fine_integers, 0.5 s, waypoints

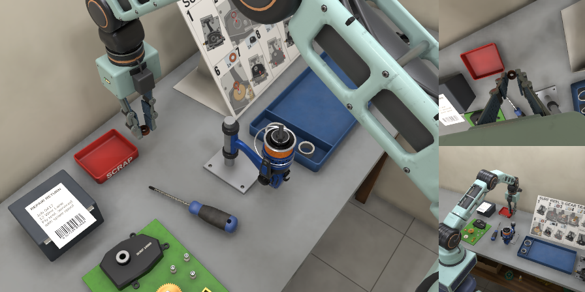R 665 -20 87, 0 0 -100, -5 -100 0, 23. Base. Camera 138 285 746, 44 -44 -78, -72 -69 -2
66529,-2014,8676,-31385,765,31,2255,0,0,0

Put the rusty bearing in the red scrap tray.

70482,5411,7676,-31410,146,-35,0,-2,-2,0
